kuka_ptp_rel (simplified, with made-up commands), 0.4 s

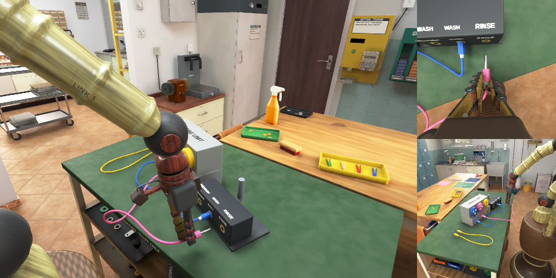R joints 18 -25 37 123 3 38 -10, 372 -99 72, 14 -1 -99, -17 -99 -1, 14. Torso joints 122. Base. Camera 130 -455 531, 58 69 -43, 76 -64 1

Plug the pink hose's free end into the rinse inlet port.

PTP_REL {A1 0.44, A2 1.41, A3 1.07, A4 -0.50, A5 -0.34, A6 -1.73, A7 0.00}
GRIP(0.0)
